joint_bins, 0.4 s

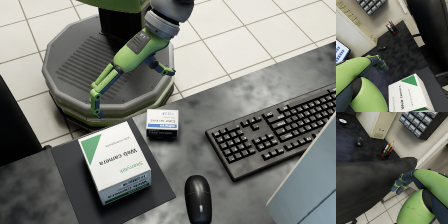R joints -50 43 -35 77 -14 39 31, 721 13 249, 0 0 -100, 100 0 0, 118, tips 15 -28 141, 23 110 144, 6 110 144. L joints 31 11 -1 95 23 40 -78, 584 547 212, 9 8 -99, -92 40 -5, 118, tips 15 49 127, 23 -132 129, 6 -131 129. Torso joints 340. Camera 974 815 820, -51 -26 -82, -48 88 2

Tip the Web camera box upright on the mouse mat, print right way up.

128 128 128 128 128 128 128 255 128 128 128 128 128 128 128 128 128 136 165 142 105 140 124 86 255 128 128 128 128 128 128 128 128 128 128
